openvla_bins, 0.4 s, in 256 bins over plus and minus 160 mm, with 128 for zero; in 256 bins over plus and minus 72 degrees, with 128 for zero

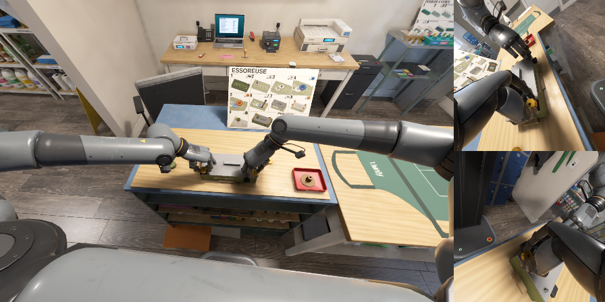R 108 83 639, 1 60 80, -92 31 -23, 17, tips 16 28 123, 25 62 125, 6 62 125, -13 42 57. L -95 72 648, 0 59 81, -98 16 -12, 17, tips 17 -30 124, 25 -63 125, 6 -63 124, -13 -41 57. Base. Head 6 53. Camera 644, 0 -60 -80

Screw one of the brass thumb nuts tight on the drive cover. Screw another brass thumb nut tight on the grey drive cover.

129 128 129 128 161 172 5 128 128 128 128 128 128 128 128 128 128 128 128 128 127 128 128 162 172 4 128 128 128 128 128 128 128 128 128 128 128 128 128 128 128 128 128
